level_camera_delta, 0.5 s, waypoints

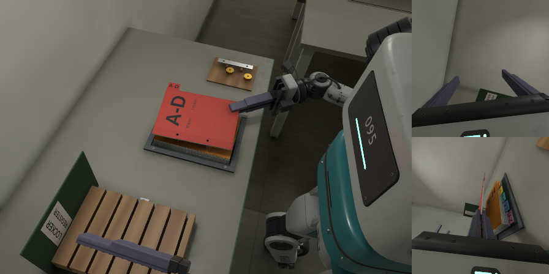R 119 651 568, -94 8 -33, 3 99 14, 4. L -136 438 67, -95 4 29, 25 -44 86, 128. Base. Camera 735, 5 81 58, 100 -6 0

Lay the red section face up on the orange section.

R505508494494506501496 L500500500500500500500 B500500500
